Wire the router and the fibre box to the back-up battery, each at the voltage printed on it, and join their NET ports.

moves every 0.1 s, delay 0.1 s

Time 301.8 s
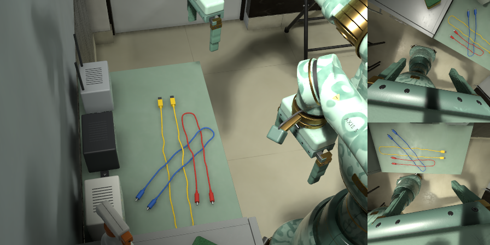C552 R511691465499600500458500591110e558661515 L555692373500600500459500591110e586635308

hold
B500497501
B500488503
R500500501 B499477506
R499501503 L499500503 B499468509
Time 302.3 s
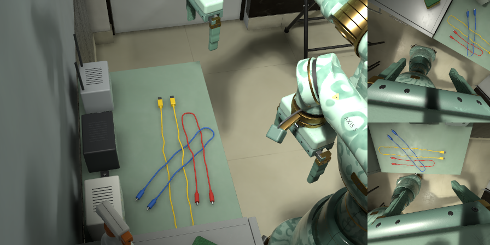C552 R510691466499600500458499591110e557661516 L554692375500600500458500591110e586635310

B499462510
B500461510
B500463510
B500468509
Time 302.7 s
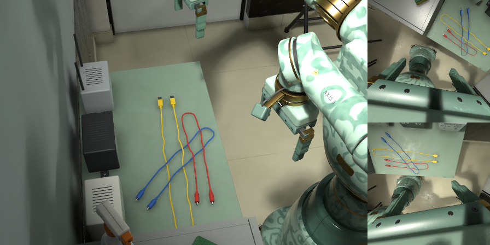C552 R502691478499600500455500589110e548661527 L548692387500600499455500590110e582635322

B499478506
B499490502
hold
hold
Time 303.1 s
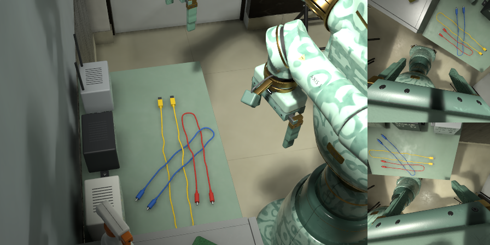C552 R497692483499600499454500589110e542661534 L545692394500600499454501589110e580635330

hold
hold
hold
hold
